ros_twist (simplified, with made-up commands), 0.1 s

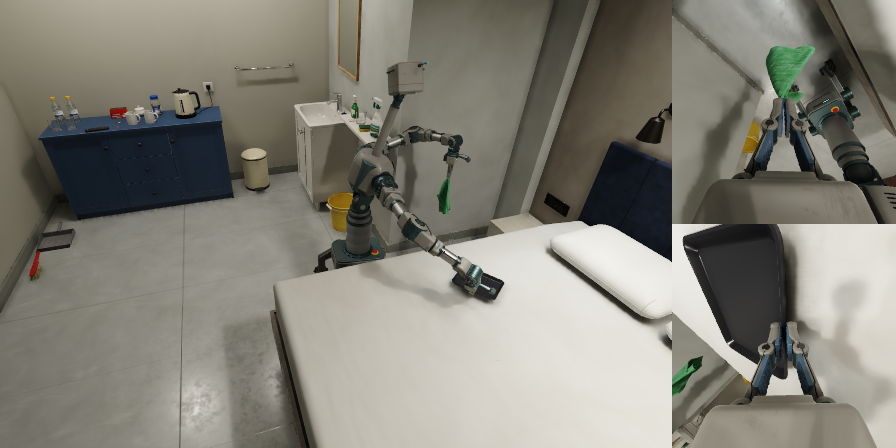R 412 -700 626, 35 35 -87, -64 -59 -50, 5. L 559 19 878, 1 0 -100, -61 -79 0, 1. Base. Camera -490 -1933 1956, 15 81 -57, 98 -17 0

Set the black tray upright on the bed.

right_twist: {linear: {x: 0.000, y: 0.002, z: -0.022}, angular: {x: -0.22, y: 0.26, z: 0.00}}
right_gripper: {position: 0.000}
left_twist: {linear: {x: 0.001, y: 0.004, z: 0.002}, angular: {x: 0.01, y: 0.03, z: -0.01}}
left_gripper: {position: 0.000}
cmd_vel: {linear: {x: 0.000, y: 0.000}, angular: {z: 0.00}}
